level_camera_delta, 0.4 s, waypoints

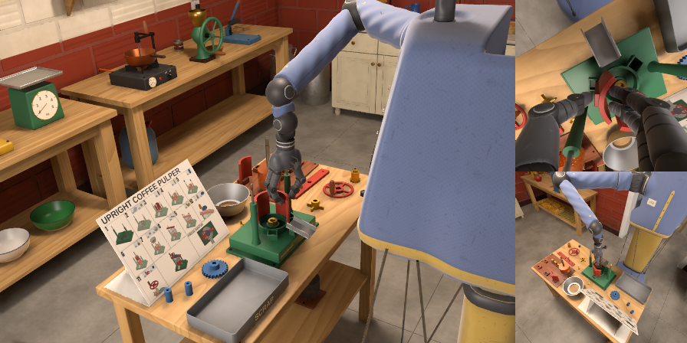R 34 912 1529, -4 100 -2, -89 -5 -45, 27, tips 0 -26 176, 15 23 178, -15 24 178. Base. Camera 1057, -3 47 88, 100 6 0

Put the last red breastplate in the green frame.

R481389503504466498503t500499500i500502500m500501500 B500500500
